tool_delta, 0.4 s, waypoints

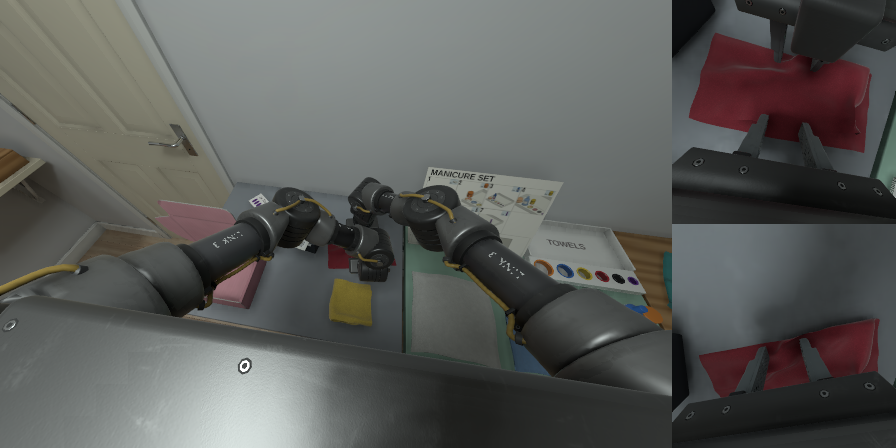R 91 764 445, 0 100 7, 100 0 5, 44. L 96 763 343, -2 87 49, 100 0 5, 44. Base. Head 8 56. Camera 783, 0 83 56, 100 0 0

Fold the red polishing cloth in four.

R500500506500500500500 L496500506499499500500 B500500500 E495500
